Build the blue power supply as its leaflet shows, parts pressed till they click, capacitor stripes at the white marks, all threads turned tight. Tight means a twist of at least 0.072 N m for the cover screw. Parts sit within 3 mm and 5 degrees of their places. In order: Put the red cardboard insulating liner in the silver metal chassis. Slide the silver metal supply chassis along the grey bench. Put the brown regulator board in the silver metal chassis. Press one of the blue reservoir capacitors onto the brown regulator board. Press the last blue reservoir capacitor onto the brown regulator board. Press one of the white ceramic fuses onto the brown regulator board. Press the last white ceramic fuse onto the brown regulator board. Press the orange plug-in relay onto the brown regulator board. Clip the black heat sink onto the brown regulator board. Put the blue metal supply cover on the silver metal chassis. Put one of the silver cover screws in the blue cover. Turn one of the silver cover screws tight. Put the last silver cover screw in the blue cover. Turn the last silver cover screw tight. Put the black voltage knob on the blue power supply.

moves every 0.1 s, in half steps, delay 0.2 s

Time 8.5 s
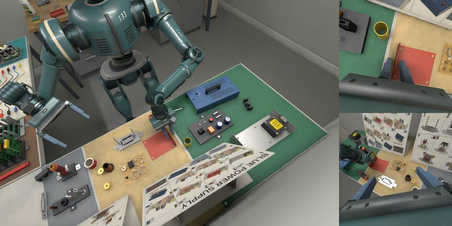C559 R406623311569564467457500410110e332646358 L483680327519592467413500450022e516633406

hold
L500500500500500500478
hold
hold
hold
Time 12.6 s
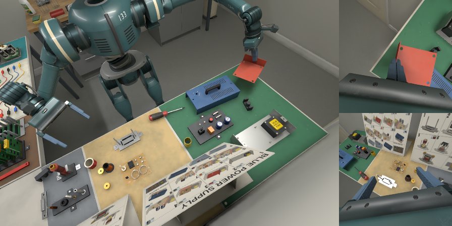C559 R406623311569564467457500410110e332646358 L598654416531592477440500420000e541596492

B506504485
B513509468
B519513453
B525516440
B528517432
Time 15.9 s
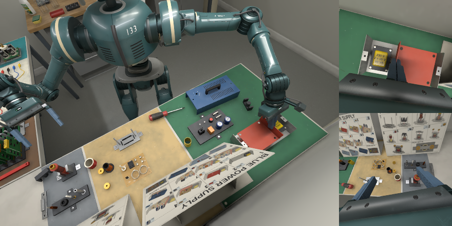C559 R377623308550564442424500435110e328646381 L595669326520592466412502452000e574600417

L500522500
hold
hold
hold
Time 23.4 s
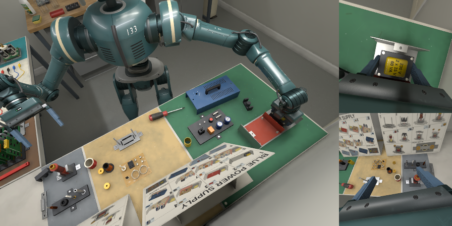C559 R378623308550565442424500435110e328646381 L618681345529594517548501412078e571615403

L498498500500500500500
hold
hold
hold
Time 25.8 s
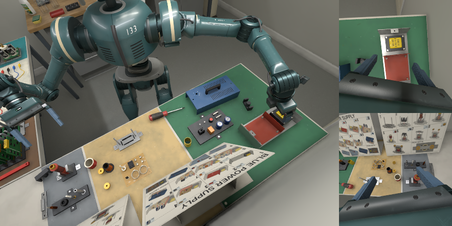C559 R377623308550564442424500435110e328646381 L599657339536593505513500401096e573605410

L384518458500562498500
L382516458500562498500
L382516460500560500500
L382516460500560500500
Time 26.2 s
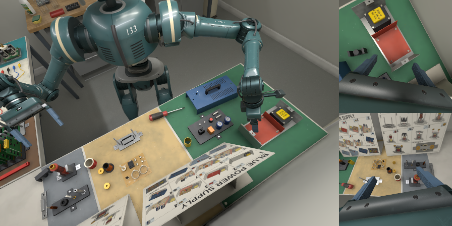C559 R377623308550564442424500435110e328646381 L574660330535593489469501405096e573607410

L384514460500560500500
L382514460500560500500
L380514460500560500500e478534448
L378516462500560500500e474532444
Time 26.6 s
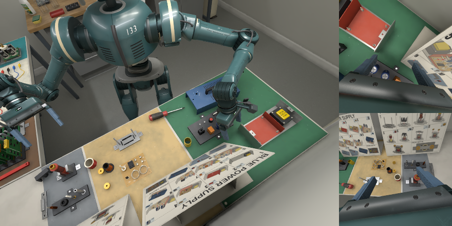C559 R377623308550564442424500435110e328646381 L549663322528593475431501427096e571614402

L378514462498562500500
L378516462498562500500
L378516462500560500500
L380514462500560500500
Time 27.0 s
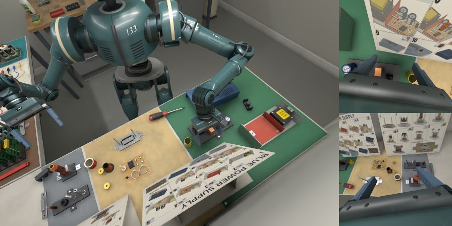C559 R377623308550564442424500435110e328646381 L524666314514593465407501464096e566621391

L378514464498562500500
L378514466498560500500
L376514465500560502500
L378514466500560502500
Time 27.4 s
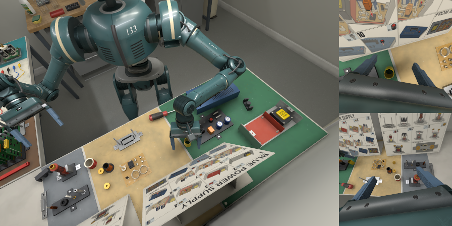C559 R377623308550564442424500435110e328646381 L498669306498593462400501508096e556628378

L378514466500560500500
L378514468500562500500
L378514468498562502500
L380514470498560502500
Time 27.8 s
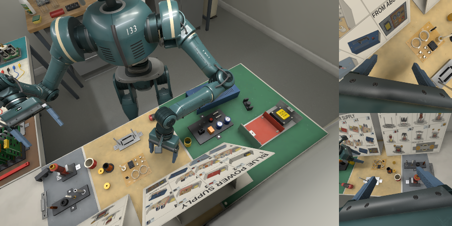C559 R377623308550564442424500435110e328646381 L472672299482593467413501549096e543631365

L386516472498558502500
L400520474500550502500
L424522480500540500500
L458514490498522500500
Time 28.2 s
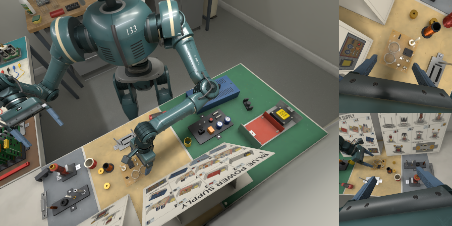C559 R377623308550564442424500435110e328646381 L450675294470592476438500578096e525631354

hold
hold
hold
hold
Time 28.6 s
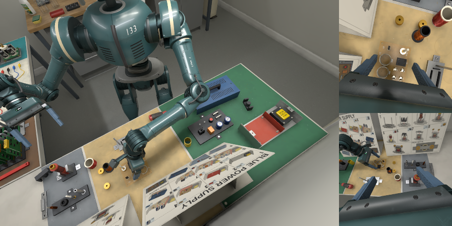C559 R377623308550564442424500435110e328646381 L440678291466592482454501589096e516631350

hold
L502500498
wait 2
L500500500
hold
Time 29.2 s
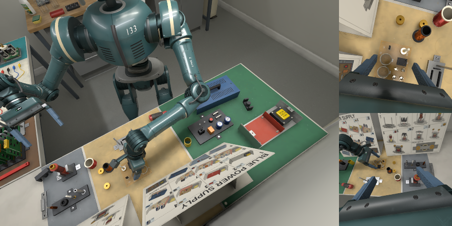C559 R377623308550564442424500435110e328646381 L440678291466592481453501588096e516631350

hold
L500504498502500500500
L498510492
L498516492
L498520496
L500524500
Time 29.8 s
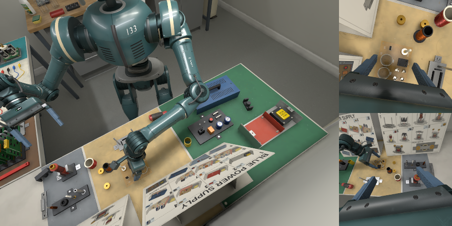C559 R377623308550564442424500435110e328646381 L440679290466592482453500588096e515631350

L500526500
L500520500
hold
hold
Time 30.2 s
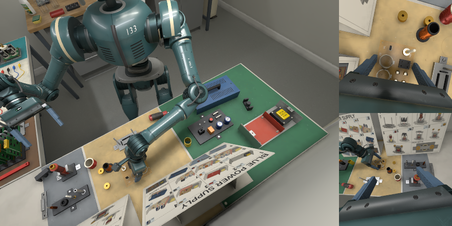C559 R377623308550564442424500435110e328646381 L440685290466592482453500588096e514632350

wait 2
L500500500500500500460
L500500500500500500460
L500500500500500500460
L500500500500500500460
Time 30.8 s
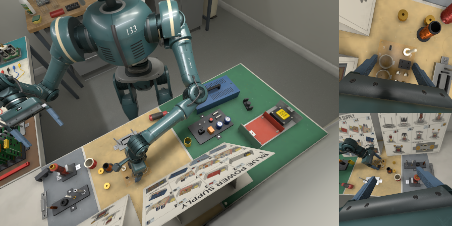C559 R377623308550564442424500435110e328646381 L440685290466592482453500588095e514633351

L500492500500500500490
L500466500500500500490
L500438498500500500490
L500420500
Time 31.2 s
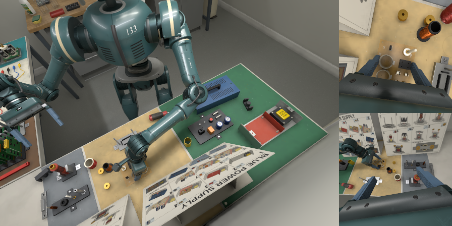C559 R377623308550564442424500435110e328646381 L440685290466592482453500589084e514633351

L500414502
L500410502
L500418500
L498452500
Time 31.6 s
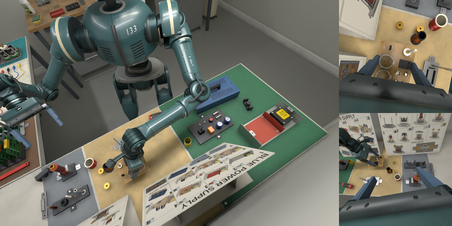C559 R377623308550564442424500435110e328646381 L440670290466592482453500588084e516627348

hold
hold
hold
hold
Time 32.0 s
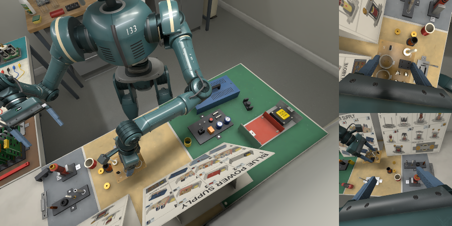C559 R377623308550564442424500435110e328646381 L439659290466592482453500588084e516621346

B499503502
B498507503
B496512505
B494516507
B493521509
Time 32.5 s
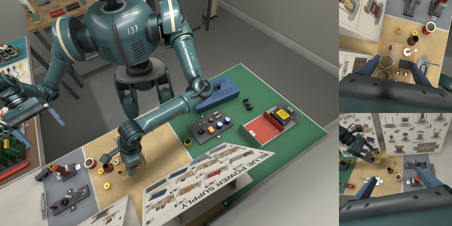C559 R380623308550564442424500434110e330646381 L442659290466592482453500588084e517621347

B492525511
B491528513
B489531514
B488534515
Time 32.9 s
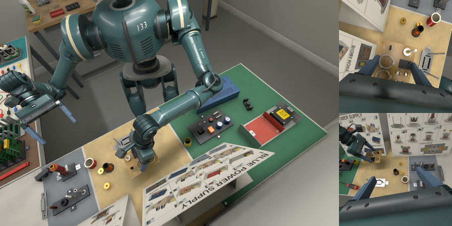C559 R392623311552564444426500432110e339646382 L454659294467592481450500587084e527621352

B488536516
B488537517
B487538517
B487539517
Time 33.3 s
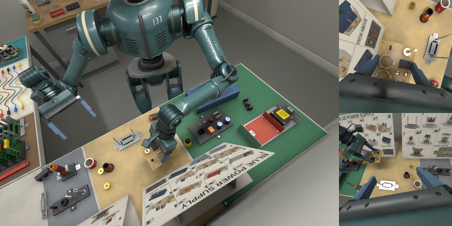C559 R411623315554564446429500429110e354646384 L474659302468592480446500584084e543621363

B487538517
B487537517
L500500500 B487537517
B488535516
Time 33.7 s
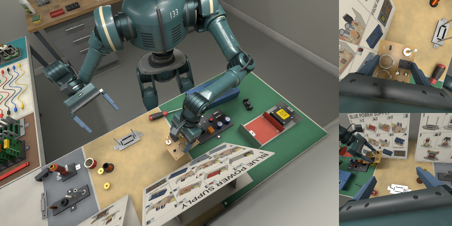C559 R432623321557564449433500426110e372646387 L496659311469592478442500582084e562621375

B489533515
B490530513
B491526511
B493522510
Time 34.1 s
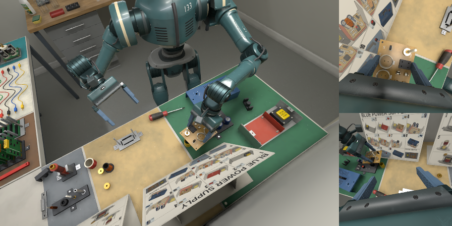C559 R451623327559564451437500423110e388646390 L515659320470592476439500579084e578621388

B494518508
B496514506
B497509504
B498504502
